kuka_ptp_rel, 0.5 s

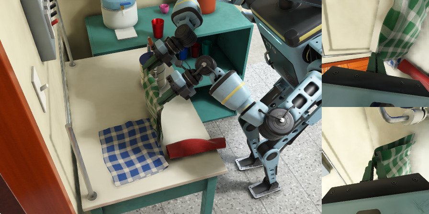R joints 139 17 -115 92 -129 61 3, 687 -59 346, 82 0 -57, -57 0 -82, 12. L joints 96 29 -56 99 26 -83 -36, 688 158 346, 82 1 -58, -58 -1 -82, 2. Torso joints 389. Base. Camera 910 996 1145, -18 -70 -69, -96 28 -3

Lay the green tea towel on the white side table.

R: PTP_REL {A1 -2.11, A2 0.66, A3 -1.14, A4 3.87, A5 -0.84, A6 1.10, A7 3.09}
R: GRIP(8.6)
L: PTP_REL {A1 -3.89, A2 1.67, A3 -0.69, A4 3.74, A5 0.03, A6 -1.29, A7 1.90}
L: GRIP(4.0)
